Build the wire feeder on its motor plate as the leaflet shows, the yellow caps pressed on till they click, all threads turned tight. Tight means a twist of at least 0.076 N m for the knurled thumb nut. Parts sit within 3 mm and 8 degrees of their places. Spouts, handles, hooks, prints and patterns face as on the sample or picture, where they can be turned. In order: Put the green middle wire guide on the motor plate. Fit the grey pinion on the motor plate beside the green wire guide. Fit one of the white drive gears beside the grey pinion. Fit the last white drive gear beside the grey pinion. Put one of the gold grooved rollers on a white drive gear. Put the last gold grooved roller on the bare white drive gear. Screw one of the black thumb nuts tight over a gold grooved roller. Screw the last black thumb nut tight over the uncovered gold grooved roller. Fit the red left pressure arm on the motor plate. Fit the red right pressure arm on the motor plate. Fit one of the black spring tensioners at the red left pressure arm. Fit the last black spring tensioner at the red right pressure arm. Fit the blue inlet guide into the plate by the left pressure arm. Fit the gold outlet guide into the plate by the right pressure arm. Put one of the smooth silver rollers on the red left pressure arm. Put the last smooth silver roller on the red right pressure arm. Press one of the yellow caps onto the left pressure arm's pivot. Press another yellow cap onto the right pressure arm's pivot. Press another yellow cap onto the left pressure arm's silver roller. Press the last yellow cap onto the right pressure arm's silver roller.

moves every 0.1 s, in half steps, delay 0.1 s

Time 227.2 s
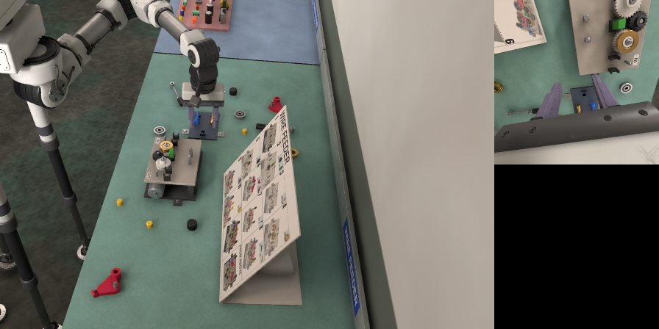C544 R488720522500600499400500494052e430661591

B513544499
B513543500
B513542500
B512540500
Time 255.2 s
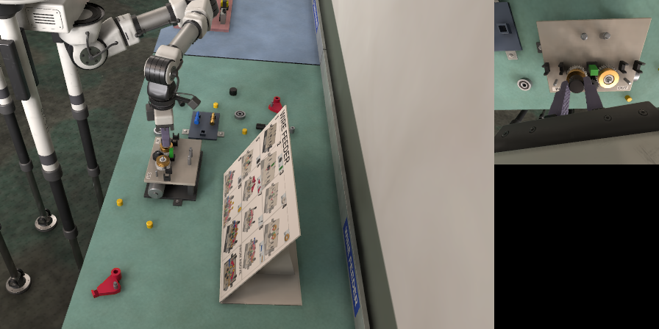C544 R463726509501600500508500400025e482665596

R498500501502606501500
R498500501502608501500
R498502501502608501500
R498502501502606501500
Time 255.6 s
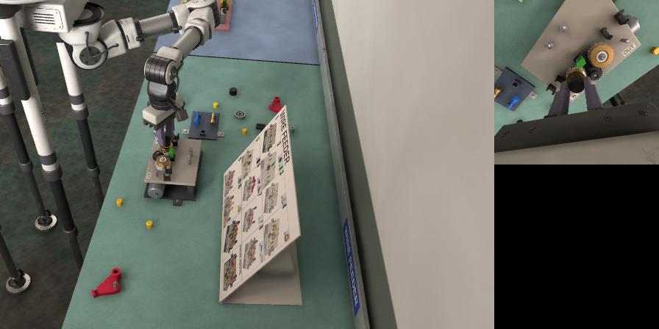C544 R463726509500600500428500430025e484674596

R498502501502606501500
R498502501502606499500e506532492
R498502501502606499500
R498502501502606499500e501498496
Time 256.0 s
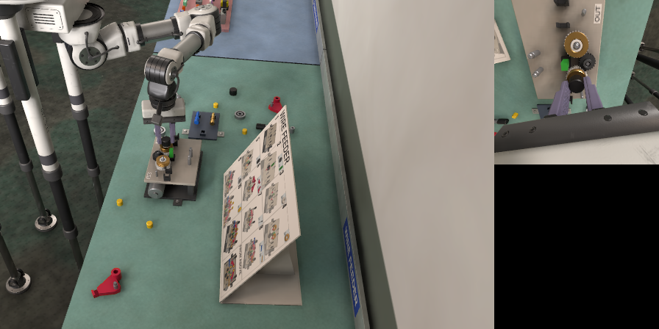C544 R463726509500600500400500500025e485681595

R498502501502608499500e499488498
R498502501502608499500
R499502502502606501500e501508498
R499502502502606501500e498488501
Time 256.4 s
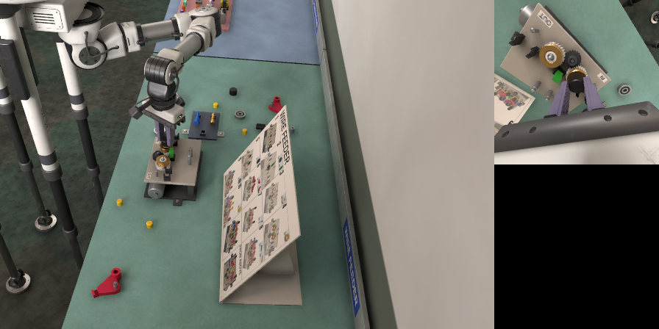C544 R463726509501600500423500564025e485680595

R499502502502606501500
R499502502502606501500
R499502502502606501500e499494498
R499502502502606501500e498482499
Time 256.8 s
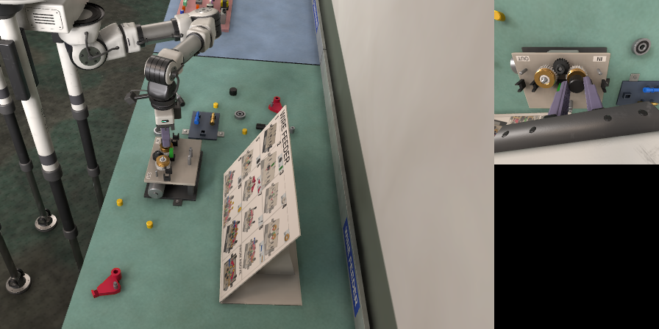C544 R463726509500600500490501599025e485681595

R499502502504606499500
R499502502504608499500
R499502502504608501500e501496498
R499502502504606501500e499482496
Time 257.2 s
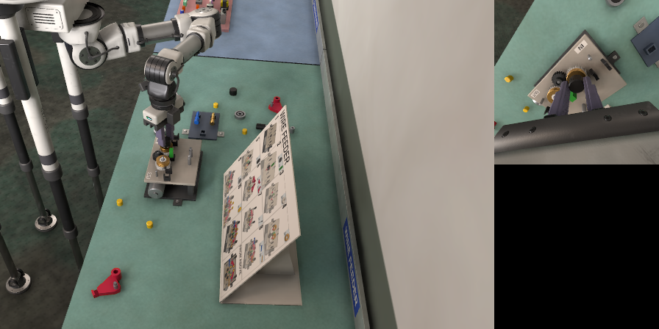C544 R463726509500600499570500571025e485680595

R501502502504606499500
R500502500502606499500
R500502500502600499500
R498502501502564499500
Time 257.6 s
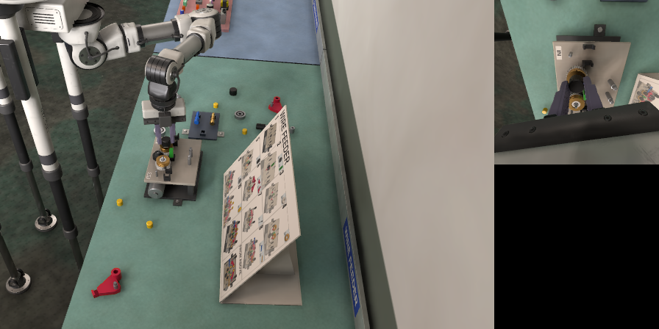C544 R463726509500600500599500512025e485681595

hold
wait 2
R500500500500500500500
hold
hold
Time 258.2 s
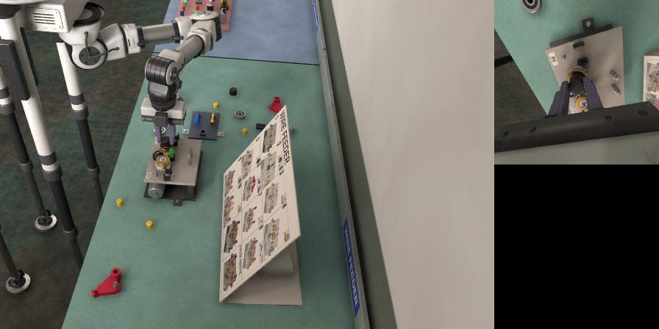C544 R463726509500600500600500493025e486683594

hold
R500500500500494500510
R498502501501484498506
R498502501501448498500
R500500500500410500500
R500500500499390498500
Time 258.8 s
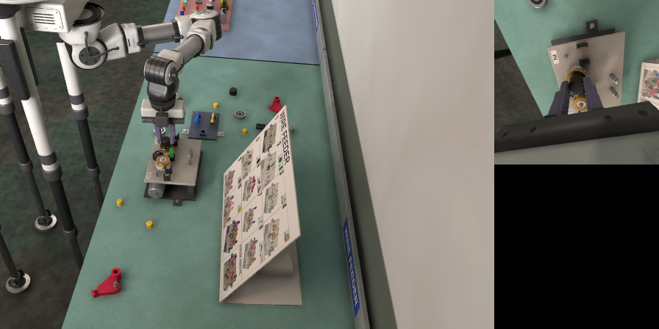C544 R462727509500600501600500510029e485681594

R500498500499388498500
R500498500499388498500
R500500500498386499500
R500500500498386499500
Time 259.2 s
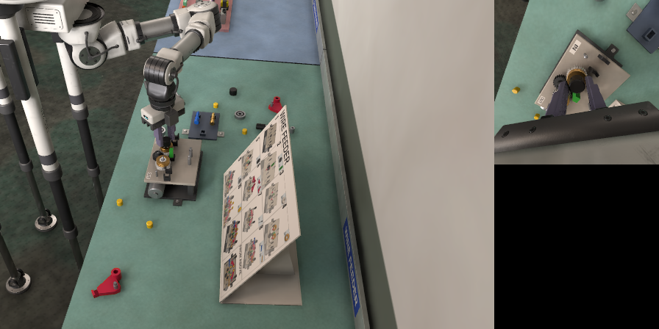C544 R462726509501600501562499579031e484675595

R500498500498388501500
R500498500498388501500
R500498500500388500500
R500500500500388500500
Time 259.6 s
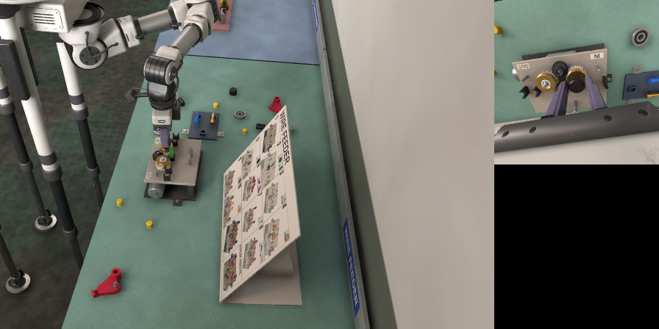C544 R462726509501600501474500596031e482666596

R500500500498388499500
R500498500498386499500
R500498500499386498500e491472498
R502498499500388500500e500498500
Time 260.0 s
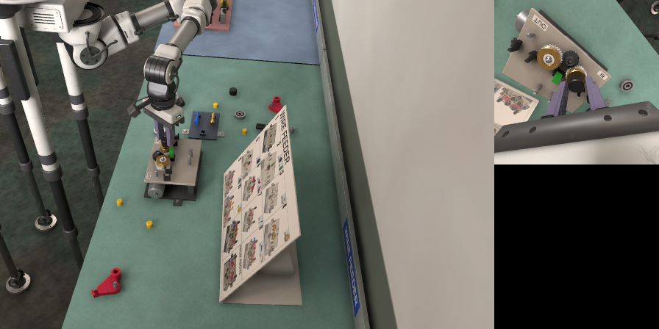C544 R462726509501600500416500555031e480659596

R500500500498388501500e497494503
R500500500498388499500e501506502
R500498500499388498500e500500500
R500498500499388498500e502504501
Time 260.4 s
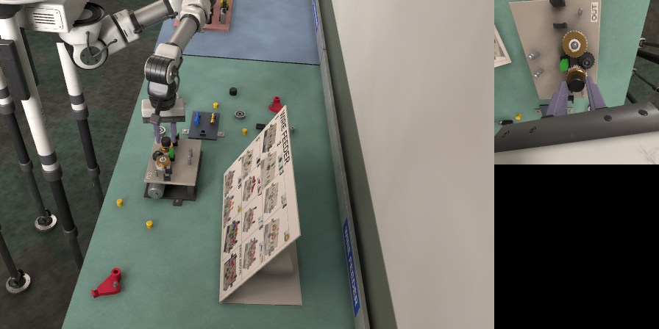C544 R462726509500600501403501476031e480658596

R500500500499386498500e502502499
R500500500498388501500e499502498
R500500500498388501500e501504502
R500498500499388498500e498494501
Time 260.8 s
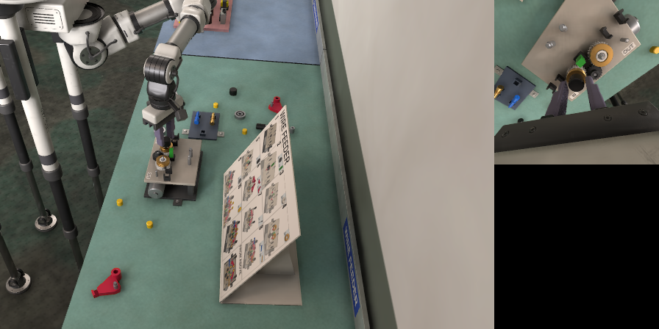C544 R462726509500600501452501412031e480659596

R500500500499388498500e502504499
R500500500500386500500e500500500
R500500500498386501500
R500498500499388498500e487464499
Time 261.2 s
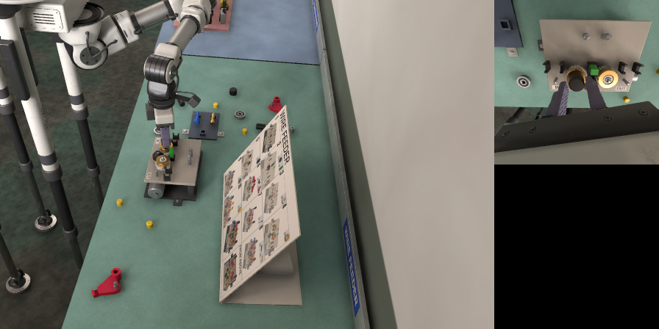C544 R463726509500600501541500409031e479657596

R498498501499396498500e498492499
R500500500500434500500e506514500
R502500499500474500500
hold
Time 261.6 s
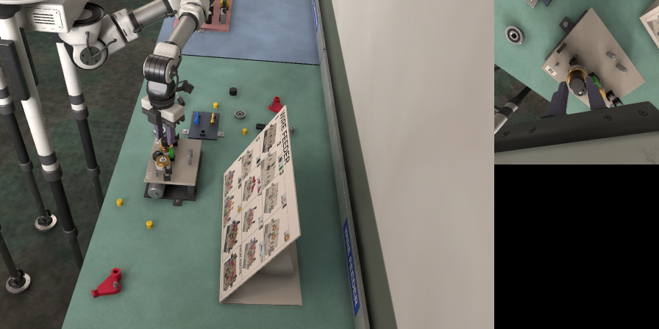C544 R463725509500600501586500448031e479657596

R498500501500500500500
R500500500500502500490
R500500500500504500500
R500500500500516500500
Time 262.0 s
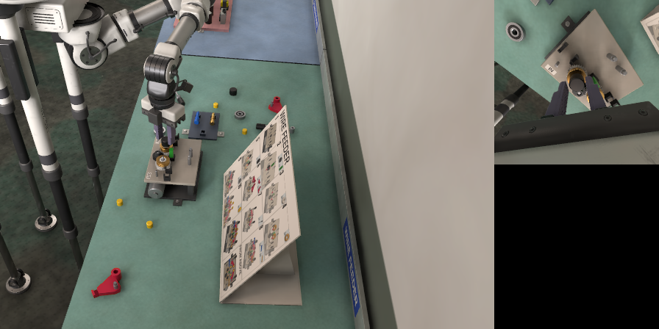C544 R463725509501600501586500448031e479657596

R500500500501552502500
R500500500501590502500
R500500500500610500500e515544500
R500500500502614499500
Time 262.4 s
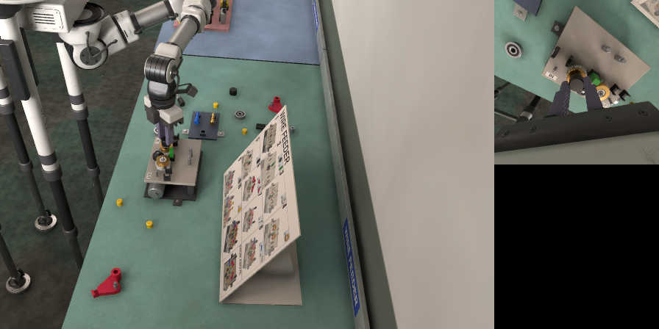C544 R463725509500600500562500422025e480660596

R500500500502614501494
R500500500502612501500e512540497
R500500500502612501500
R500500500502614501500
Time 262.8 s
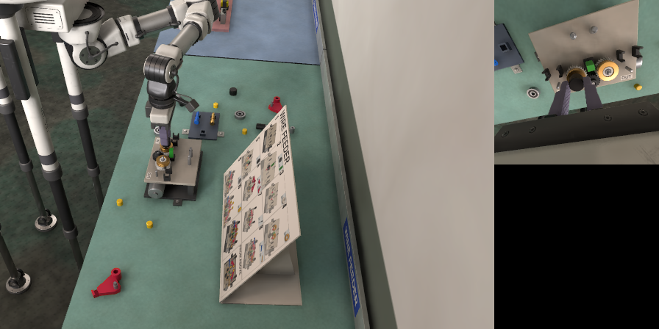C544 R463725509501600500484500401024e483669596

R500500500502614501500
R500500500502612501500e508534492
R500502500502612501500
R500502500502614499500
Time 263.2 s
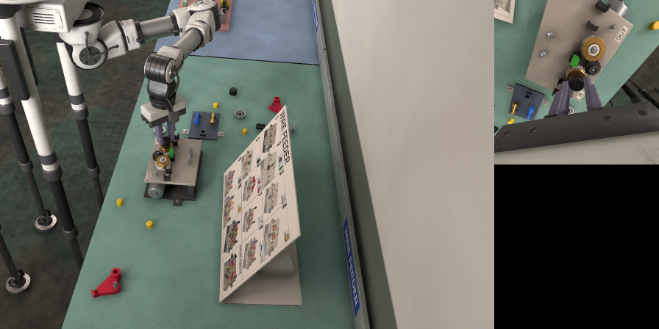C544 R463725509500600500417500445024e484677595

R500502500502614499500e500492500
R500502500502614499500
R498502501502614499500
R500502500502614499500e499494498
